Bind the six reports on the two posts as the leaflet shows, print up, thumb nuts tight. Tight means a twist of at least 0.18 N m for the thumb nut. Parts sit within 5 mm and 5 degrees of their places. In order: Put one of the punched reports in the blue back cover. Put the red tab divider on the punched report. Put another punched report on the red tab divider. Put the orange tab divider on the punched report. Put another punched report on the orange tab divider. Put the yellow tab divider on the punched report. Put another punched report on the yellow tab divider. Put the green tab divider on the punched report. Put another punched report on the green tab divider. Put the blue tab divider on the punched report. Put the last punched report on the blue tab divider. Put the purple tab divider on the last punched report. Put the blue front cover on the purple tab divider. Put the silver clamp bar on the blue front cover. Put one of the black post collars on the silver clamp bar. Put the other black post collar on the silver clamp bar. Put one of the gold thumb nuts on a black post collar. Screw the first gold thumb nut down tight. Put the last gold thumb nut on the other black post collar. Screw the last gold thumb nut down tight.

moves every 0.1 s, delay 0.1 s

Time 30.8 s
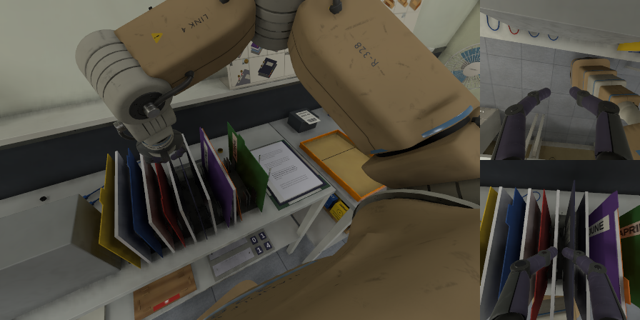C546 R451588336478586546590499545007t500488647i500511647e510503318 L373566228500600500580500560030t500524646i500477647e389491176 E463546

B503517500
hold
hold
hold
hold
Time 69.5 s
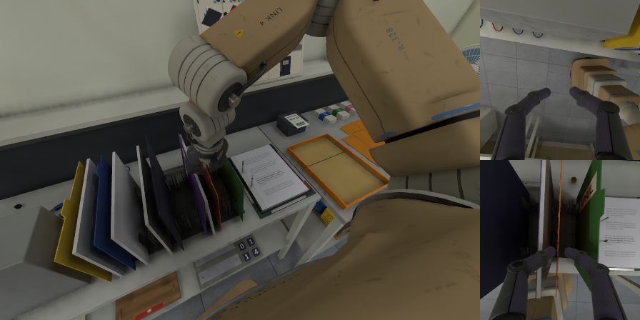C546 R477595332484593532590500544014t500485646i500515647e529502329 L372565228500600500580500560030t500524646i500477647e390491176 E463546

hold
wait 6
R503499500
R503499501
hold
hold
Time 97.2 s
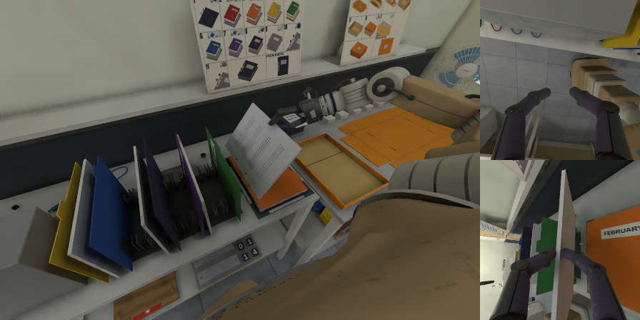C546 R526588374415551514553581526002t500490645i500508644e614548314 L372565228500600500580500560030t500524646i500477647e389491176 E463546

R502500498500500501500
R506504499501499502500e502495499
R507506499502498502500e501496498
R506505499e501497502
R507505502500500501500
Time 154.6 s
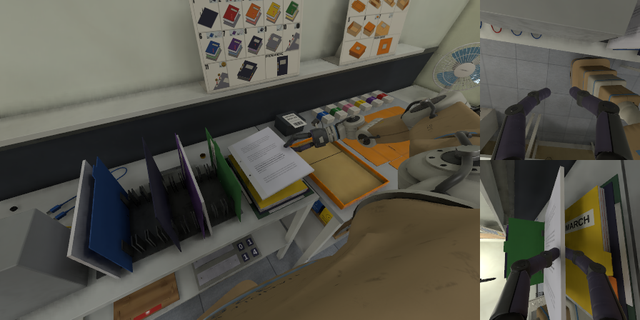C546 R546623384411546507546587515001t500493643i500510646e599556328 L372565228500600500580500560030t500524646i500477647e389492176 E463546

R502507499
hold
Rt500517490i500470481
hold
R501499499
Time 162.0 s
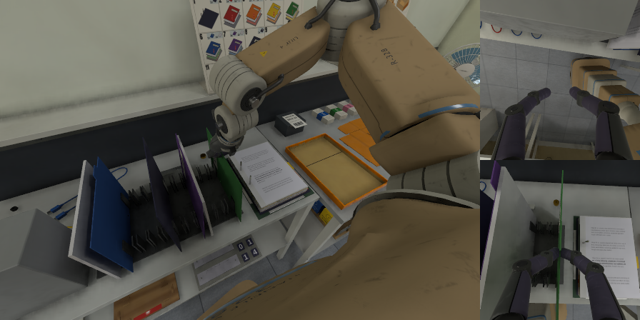C546 R484601353478587545589499545000t500493644i500506645e541513339 L372565228500600500580500560030t500524646i500477647e389492176 E463546

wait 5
R501491499499500501500
R501482499
R502472499
R501465499
R501456500e510470485
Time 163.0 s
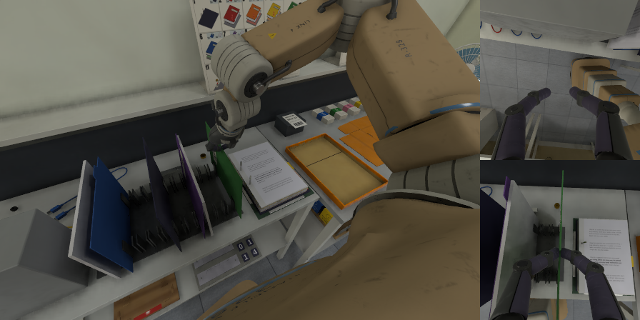C546 R484591353477587544589500545000t500493644i500506645e545507337 L372565228500600500580500560030t500524646i500477647e389492176 E463546

R501449500e512463480
R503446500
R506451502500500501500
R516468507497500505500
R528487513495501510500
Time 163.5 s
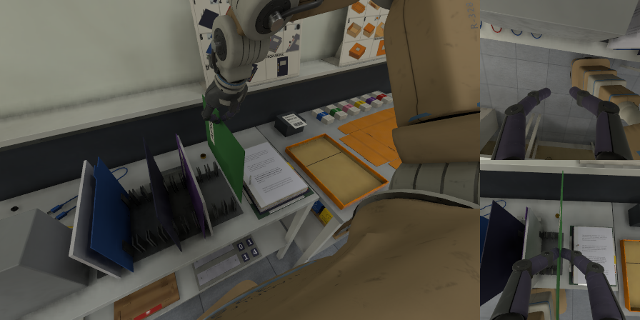C546 R487567355475587543589504545000t500493644i500506645e557495331 L372566228500600500580500560030t500524646i500477647e390492176 E463546

R535502517494500514500
R535510516493500515500
R534514515492500515500
R533515515492500515500
R531515514493500515500
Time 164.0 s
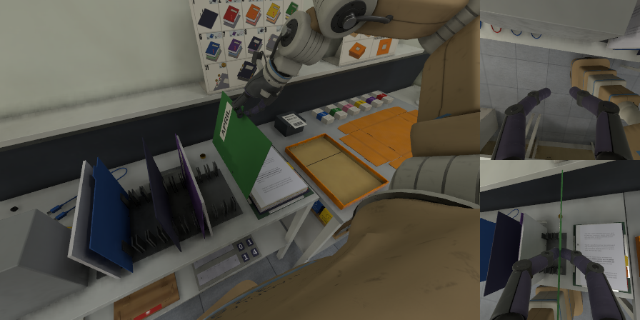C546 R504572363452582531584534542000t500493644i500506645e591517332 L372565228500600500580500560030t500524646i500477647e389492176 E463546

R528514513493501516500
R527513512493501516500
R528513512493500516500
R528514512492500516500
R527514512492500516500
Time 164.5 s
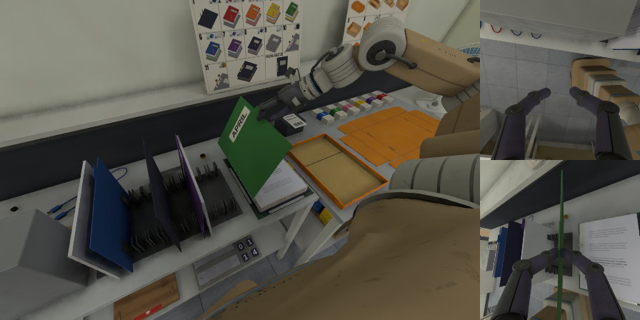C546 R518580370429568520570563534000t500493644i500506645e609540321 L372565228500600500580500560030t500524646i500477647e389492176 E463546

R526514511493500515500
R526514511493500515500
R523514510493500515500
R520514508494501513500
R513516504497501507500
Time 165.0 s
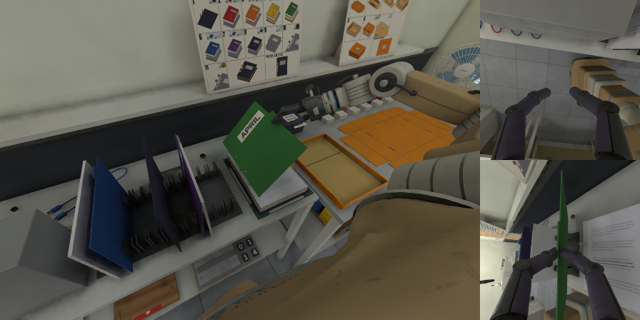C546 R530588376413549513550583524000t500493645i500506645e614547314 L372565228500600500580500560030t500524646i500477647e389492176 E463546

R505516501499500502500
R501509499
hold
hold
hold
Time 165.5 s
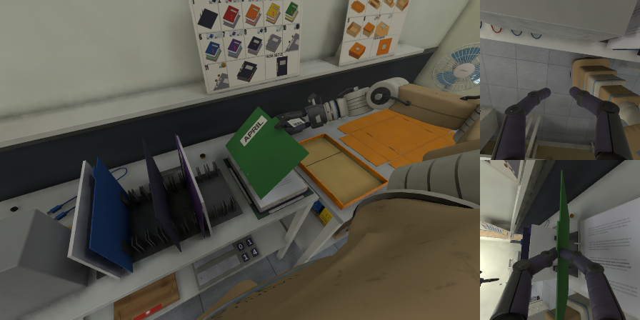C546 R532593377413547512549584524000t500493645i500505645e614547314 L372566228500600500580500560030t500524646i500477647e389492176 E463546

hold
hold
R498497498
hold
hold
hold
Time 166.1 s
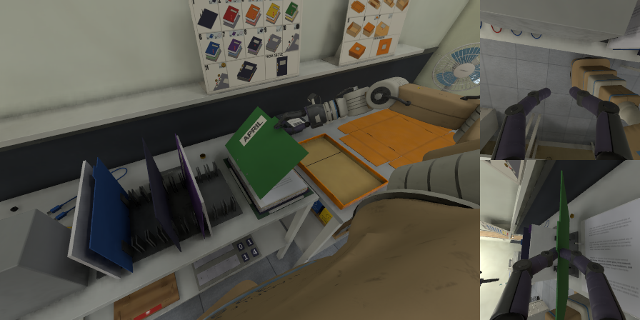C546 R531593377413547512549584524000t500493645i500505645e614547314 L372565228500600500580500560030t500524646i500477647e389492176 E463546

R503503500
R505507501501500501500
R506508501e500495503
R505507501
R504506501
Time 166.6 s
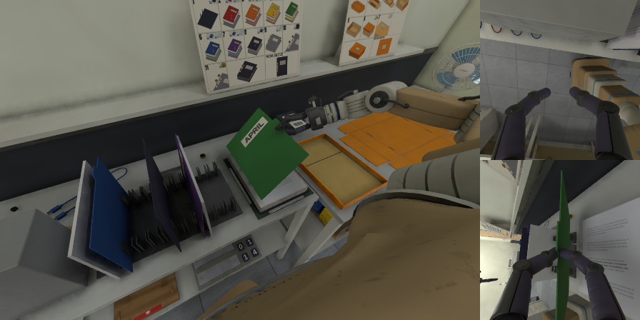C546 R533596378412547512548584524000t500493645i500505644e614545315 L372565228500600500580500560030t500524646i500477647e389492176 E463546

R505506501
R511513504499500501500
R517521507498500502500
R518526508497501502500
R516527507498501502500
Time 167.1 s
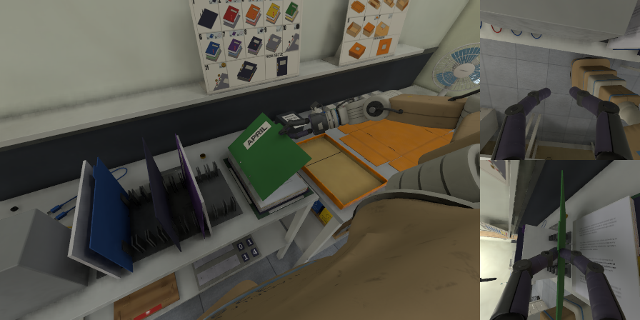C546 R539604381411545511546586522000t500493645i500505644e610544320 L372565228500600500580500560030t500524646i500477647e389492176 E463546

R513524505498501502500e482505519 Le500500501
R510520503499500502500e483514516
R508521502e484521513
R506519501500500501500
R504516500
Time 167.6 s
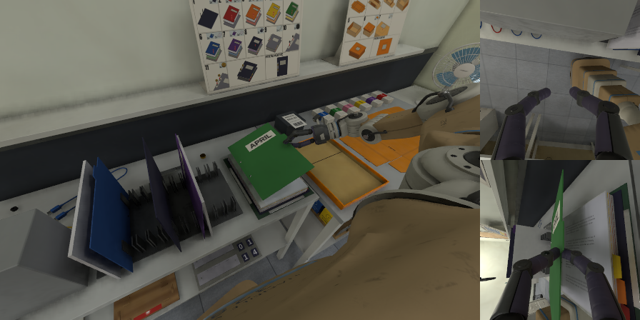C546 R545616384411544510545587520000t500494645i500506645e603549326 L372565228500600500580500560030t500524646i500477647e389492176 E463546

R502514499
R501508498500501500500
hold
R500498499
hold
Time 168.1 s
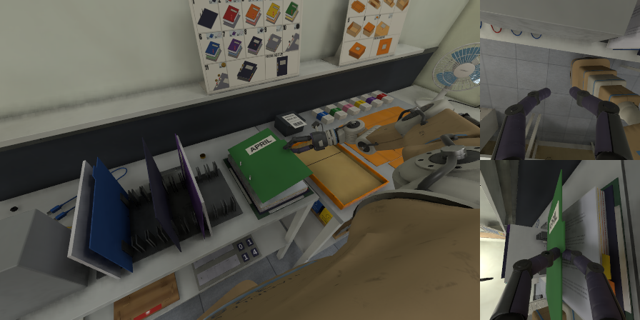C546 R545623384410543510544588519000t500494644i500506645e599557328 L372565228500600500580500560030t500524646i500477647e389492176 E463546

R501499499
R501506499502500498500
R500514499503500495500
R500518499503500494500
R501517499502500494500
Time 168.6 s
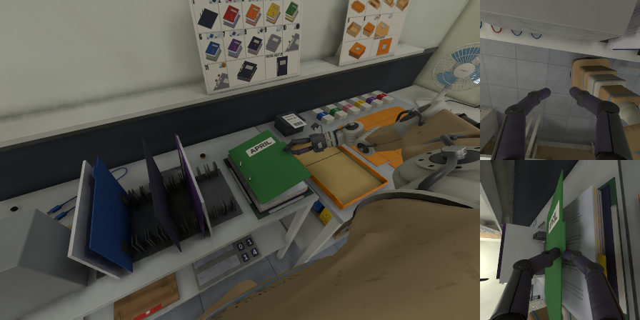C546 R545627384412546511548585521000t500494644i500506645e598558328 L372565228500600500580500560030t500524646i500477647e389492176 E463546

R502515500502500495500
R502513500502500496500
R502512500502500496500t500518490i500470481
R502511500502500496500
R501507500501500498500
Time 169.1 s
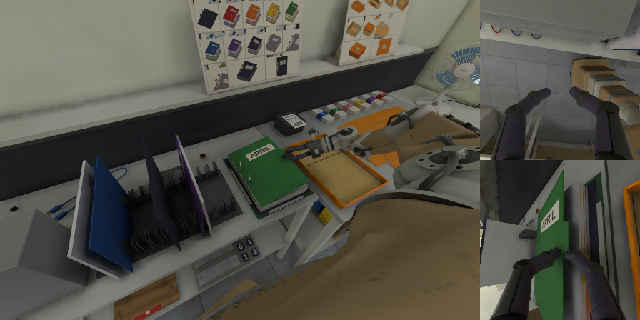C546 R546635384416552512554581524000t500494644i500507646e596560329 L372565228500600500580500560030t500524646i500477647e389492176 E463546

Ri500469479
hold
hold
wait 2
R501499499
hold
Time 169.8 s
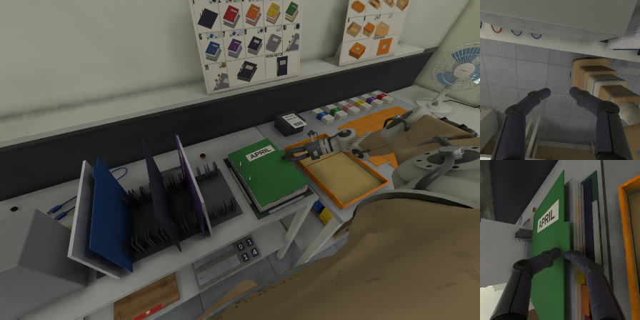C546 R547638384416553513555580524000t500494644i500507646e595562329 L372565228500600500580500560030t500524646i500477647e389492176 E463546

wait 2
R502498500t500509496i500483491
R503498501501499498500t500501500i500499500
R505497502502499496500t500498500i500502500
R508497503503500495500t500496499i500504499
R510497504503500495500t500491500i500508499
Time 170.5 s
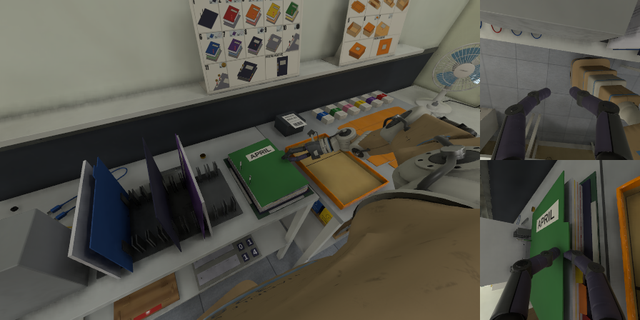C546 R548638385418556513557578526002t500491645i500510647e596560330 L372565228500600500580500560030t500524646i500477647e389492176 E463546

R509497503502500495500t500490501i500509500
R508497503503500494500t500494501i500509500
R508497502503500494500t500498501i500505500
Ri500501500
R501498500i500498500
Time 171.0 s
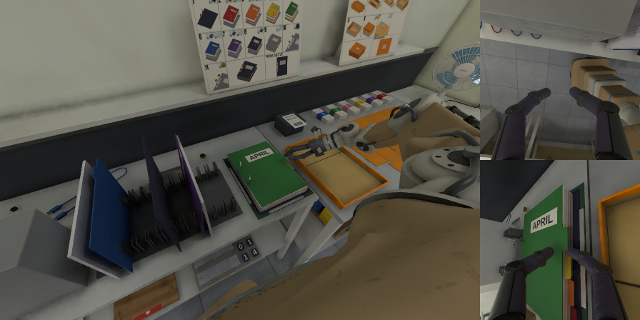C546 R553637387424563516564570530022t500482646i500520646e597554331 L372565228500600500580500560030t500524646i500477647e389492176 E463546

Rt500499500
R500498499
R500495499
R501481499e510483496
R500467499e520470490
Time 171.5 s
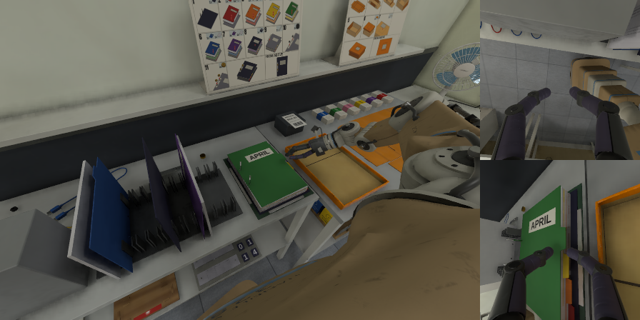C546 R553636388424563516565570530021t500481646i500518646e598551330 L372565228500600500580500560030t500524646i500477647e389492176 E463546

R491464494501500498500t500504499i500495499e524473484
R481469489502500496500t500501500i500499500
R468471482503499494500t500503499i500495499
R457471476504499491500t500500501i500501501
R451471473505499488500
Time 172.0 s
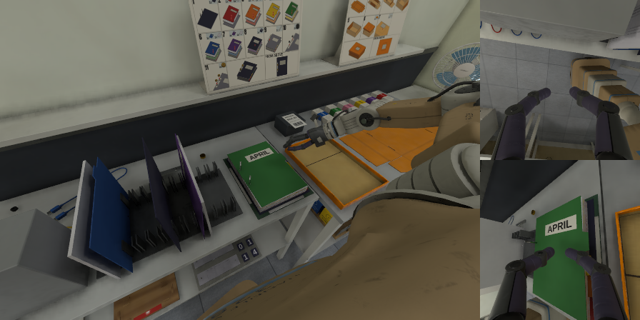C546 R545621384427566519568566532016t500483645i500516646e608544322 L372565228500600500580500560030t500524646i500477647e389492176 E463546

R449470473505499488500i500501501
R448471473505499489500
R448472473505499489500
R448471473505499489500e467481532
R449472473505499489500t500501500i500499500e454476536
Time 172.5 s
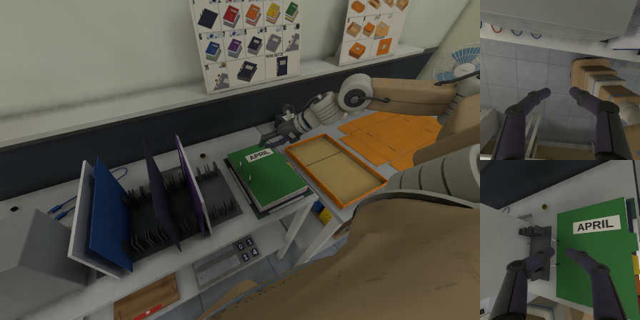C546 R516605369444578526580545539016t500483646i500516647e601537329 L372565228500600500580500560030t500524646i500477647e389492176 E463546

R450473473505500489500
R449472473506500490500t500501500i500499500
R448472473506500489500
R449473473505500489500
R450478473505500489500e412454493
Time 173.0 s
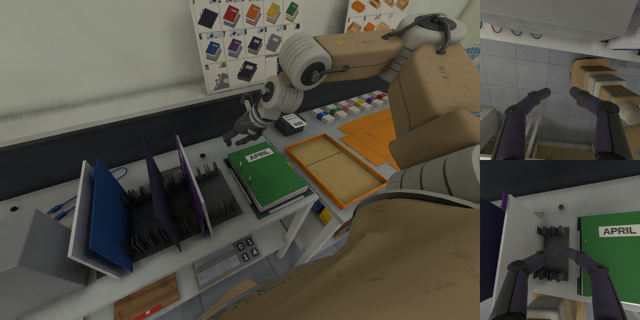C546 R489591355460585535587523544014t500484646i500515647e563517342 L372565228500600500580500560030t500524646i500477647e389492176 E463546

R450484473505500489500e412456478
R449491473506500489500e414465467
R449499473506500490500e419480461
R451503474506499490500e425491455
R452506474505499490500e432502451
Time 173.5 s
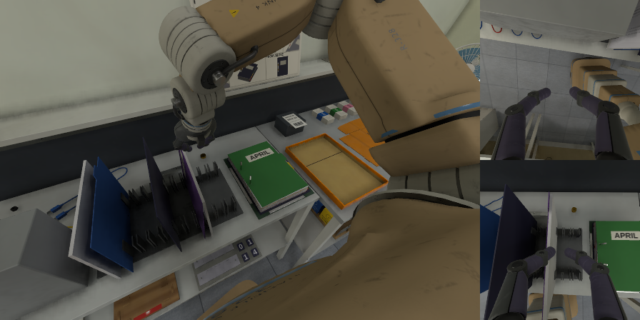C546 R464586343476587543590503544014t500484646i500515647e526502329 L372565228500600500580500560030t500524646i500477647e390492176 E463546

R464504480504499493500
R485501490
R500500498
R503500500
hold
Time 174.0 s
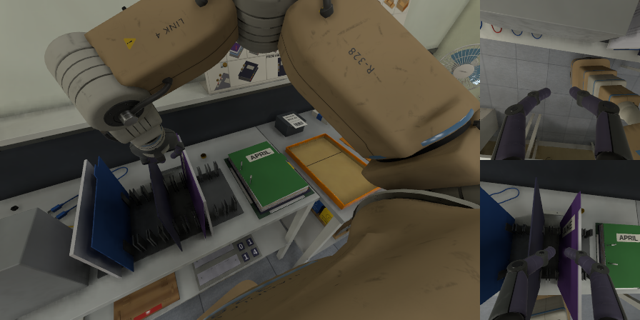C546 R450588336485586548589491545014t500484646i500515647e507503314 L373565228500600500580500560030t500524646i500477647e390491176 E463546

B501503500
B502513500
B505526500
B507538500
B509547501
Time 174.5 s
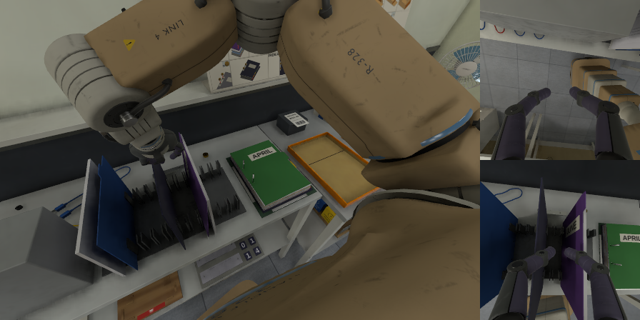C546 R449588335484586548589491545014t500484646i500515647e503503312 L372565228500600500580500560030t500524646i500477647e386492175 E463546

B510556501
B511560500
B511561500
B511560501
B510552501
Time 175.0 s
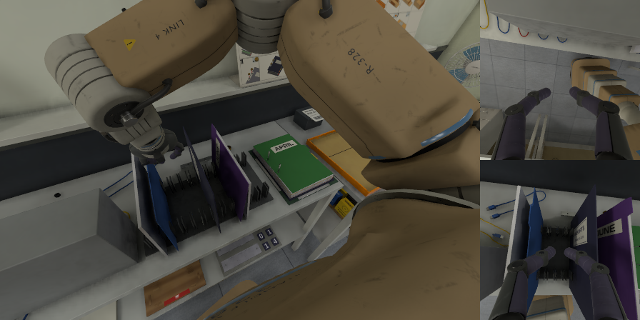C546 R450588335485586548589491545014t500484646i500515647e504503312 L372565228500600500580500560030t500524646i500477647e387492175 E463546

B508544501
B506534500
B504522500
B502509500
hold
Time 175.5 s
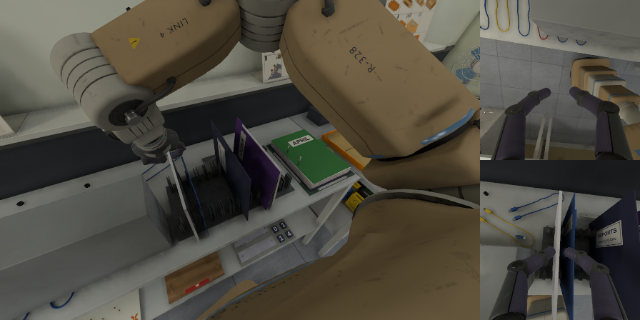C546 R451588336485586548589491545014t500484646i500515647e509503315 L374565228500600500580500560030t500524646i500477647e391491177 E463546

hold
hold
hold
R501504500
R504508502500501500500 L502498500
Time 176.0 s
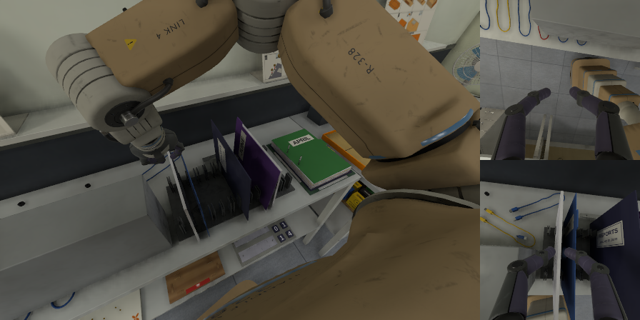C546 R450588335485586548589491545014t500484646i500515647e507504314 L372565228500600500580500560030t500524646i500477647e390492176 E463546

R504506502
hold
hold
hold
R503509499
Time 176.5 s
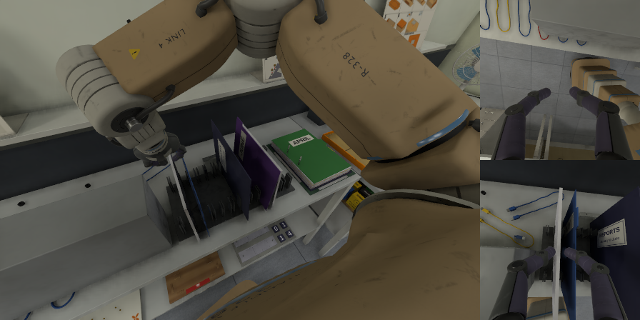C546 R450590336485586548589491544014t500484646i500515647e506505314 L373565228500600500580500560030t500524646i500477647e390492176 E463546

R504520500t500501500
R503522501501500501500
R502517501i500499500
R502511499t500504498i500493498
R502506499t500501500i500499500
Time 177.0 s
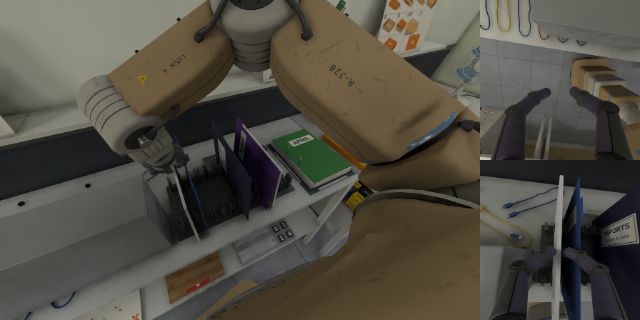C546 R451600336485586549589491544012t500486646i500514647e504511316 L373565228500600500580500560030t500524646i500477647e390492176 E463546

Rt500504499i500495498
Rt500506498i500492497
Rt500510496i500487494
R501499500t500516492i500477488
Rt500521489i500471483
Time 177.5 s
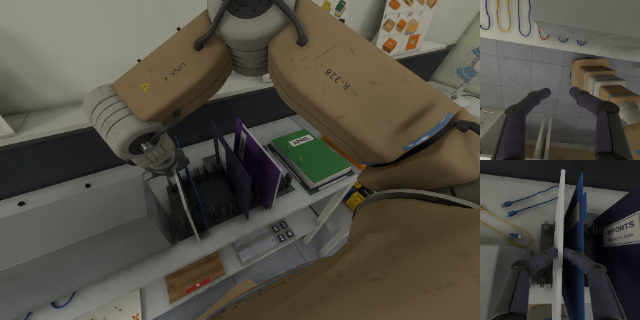C546 R451601336485586549589491544001t500491645i500508645e504511316 L373565228500600500580500560030t500524646i500477647e390491176 E463546

Rt500520489
Rt500520489
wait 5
R503490500499501501500
R503481500498501502500
R503471500497500504500
R503463500497500505500
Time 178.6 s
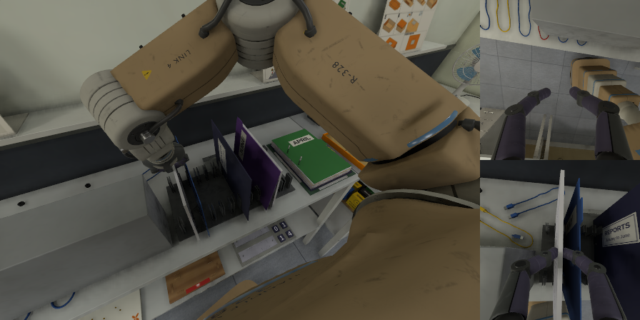C546 R451595336482587547590495544001t500491645i500508645e508507318 L373565228500600500580500560030t500524646i500477647e390491176 E463546

R502453500498500504500
R502448499499500503500
R501455499e513473486
R501464500e508477483
R502468500e506483487
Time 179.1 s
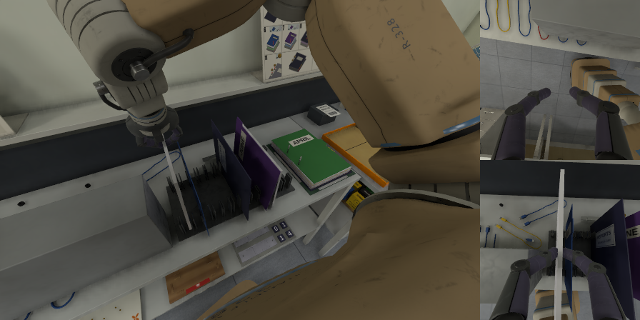C546 R451573336478587545590500544001t500491645i500508645e516495315 L373565228500600500580500560030t500524646i500477647e390492176 E463546

R502469500e505487490
R502470500e504490490
R502470500e504490489
R502470499e503489487
R502470499e503487483
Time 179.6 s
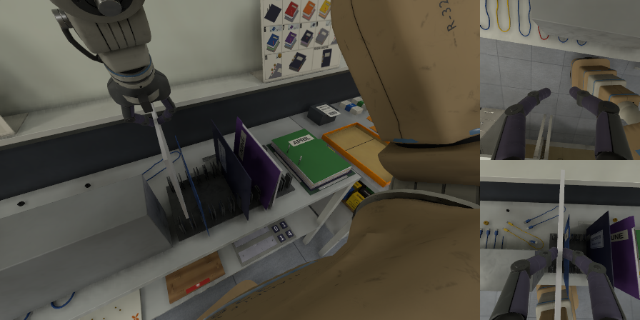C546 R451556336478587545590500544001t500491645i500508645e520486308 L373565228500600500580500560030t500524646i500477647e390491176 E463546

R502470500e502488483
R502470500e501491485
R501469500
R502472500
R502482499
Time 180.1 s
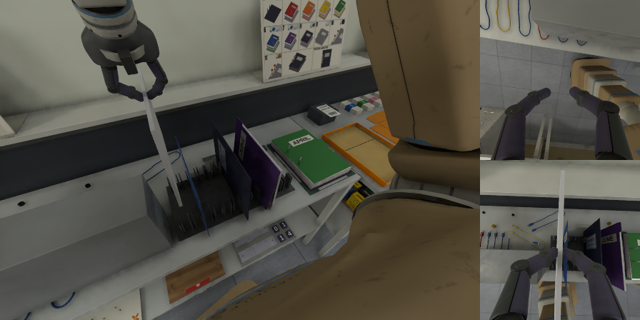C546 R451542336478587545590500544001t500491645i500508645e521481301 L373565228500600500580500560030t500524646i500477647e390492176 E463546

hold
R502498500
hold
hold
hold
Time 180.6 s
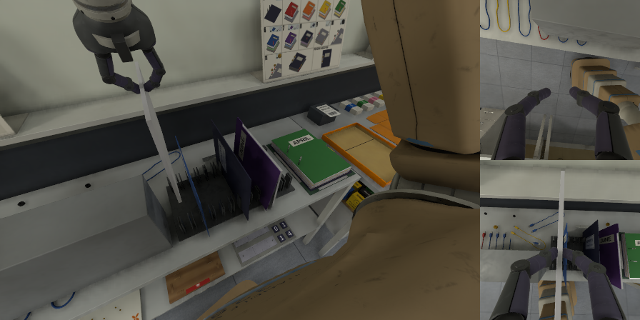C546 R451539336478587545590500544001t500491645i500508645e521481299 L373565228500600500580500560030t500524646i500477647e390492176 E463546

hold
R503499499
hold
hold
hold
